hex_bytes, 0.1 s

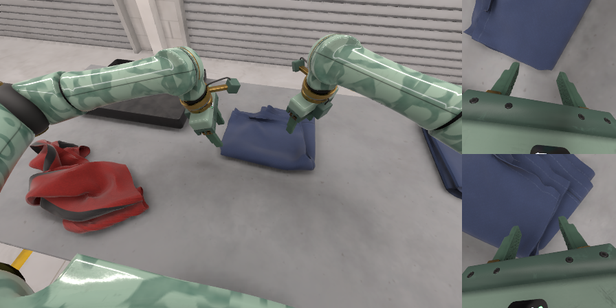R 201 374 380, 6 98 20, 82 -16 54, 66. L -34 383 351, 31 94 13, -4 14 -99, 66. Base. Head 12 54. Camera 1269, 0 81 58, 100 0 0

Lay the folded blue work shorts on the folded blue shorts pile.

7B27CF7F57EA7BA74967681281481380381082366A800800800800800
